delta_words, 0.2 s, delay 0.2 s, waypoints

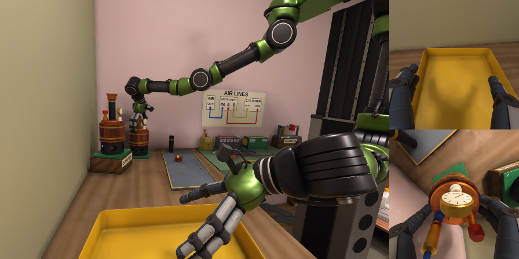R -300 198 1058, -5 100 2, -27 0 -96, 84, tips 0 -50 145, 12 52 147, -12 51 146. L 2 212 294, -81 58 -9, -9 3 100, 126, tips 0 75 145, 12 -74 147, -12 -74 147. Base. Camera 361, 1 18 98, 100 -6 0

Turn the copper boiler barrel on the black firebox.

R up 4 near 1 ccw 14 close 14t500524497i500480499m500480499 L right 0 tipaway 0 B500500500
